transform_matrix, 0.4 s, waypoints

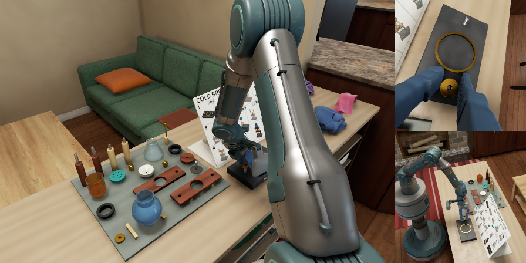R 513 -296 77, 0 -52 -86, -97 -22 13, 28. Base. Camera -33 223 713, 73 -39 -56, -47 -88 0
matrix: 0.254 -0.967 -0.001 0.513 -0.829 -0.217 -0.515 -0.296 0.498 0.132 -0.857 0.077; gripper: 0.028
base: 0.000 0.000 0.000

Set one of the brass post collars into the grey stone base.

matrix: 0.261 -0.965 0.003 0.514 -0.828 -0.225 -0.514 -0.296 0.497 0.132 -0.858 0.068; gripper: 0.019
